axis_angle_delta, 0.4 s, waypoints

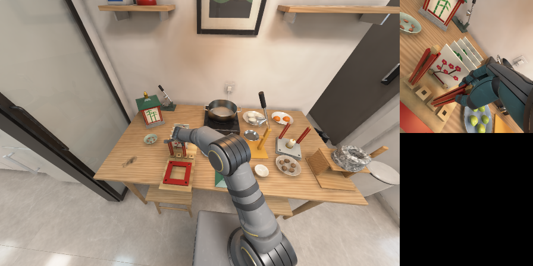R 531 319 163, 0 0 -100, 100 8 0, 13, tips 13 26 104, 20 51 105, 6 52 105. Base. Head 6 46. Camera 20 168 788, 69 7 -72, 10 -100 0

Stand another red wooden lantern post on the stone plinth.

position: 0.0 0.0 2.0; gripper: 0.0; thumb: 0.2 1.5 -0.5; index: -0.1 -0.7 -0.2; middle: -0.1 -0.7 -0.2
base: 0.0 0.1 0.0
